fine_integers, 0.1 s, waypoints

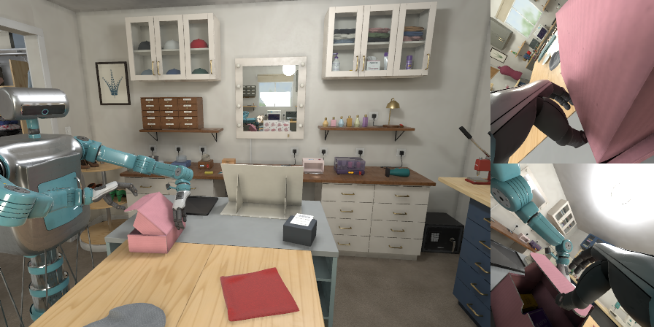R 401 26 190, 55 47 -69, 53 44 72, 55, tips 15 12 124, 21 82 125, 4 82 125. L 593 107 61, 14 0 -99, -7 100 -1, 60, tips 15 -9 124, 22 -84 125, 4 -84 125. Base. Camera 1005 -979 585, -12 97 -22, 99 12 -1
40120,2579,19009,11157,23715,10210,5550,1491,1153,12407,2097,8179,12535,385,8227,12492,59336,10739,6132,-1097,30012,-96,5951,1490,-936,12422,2157,-8385,12547,410,-8390,12537,0,0,0

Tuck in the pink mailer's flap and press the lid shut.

40333,3437,20495,12415,23826,8783,5614,1474,1090,12406,2095,8161,12535,383,8207,12496,59299,10756,6129,-1087,30005,-100,5980,1508,-959,12420,2138,-8409,12547,414,-8316,12541,46,-48,-3
